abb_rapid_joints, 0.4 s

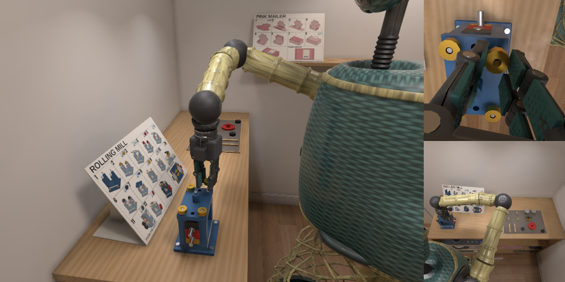R joints 107 -1 87 115 104 79 -168, 404 275 194, 1 0 -100, -98 -21 -1, 24. Torso joints 656. Base. Camera 43 771 624, 51 -74 -44, -83 -56 -1
MoveAbsJ [107.0,-1.4,86.6,114.9,103.6,79.5,-167.6], vmax, fine, tool0;
g_MoveTo 23.7;
Set_torso [655.8];
Set_base [0.0,0.0,0.0];

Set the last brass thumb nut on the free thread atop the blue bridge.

MoveAbsJ [106.6,-1.5,86.0,114.8,103.4,79.4,-167.8], vmax, fine, tool0;
g_MoveTo 13.0;
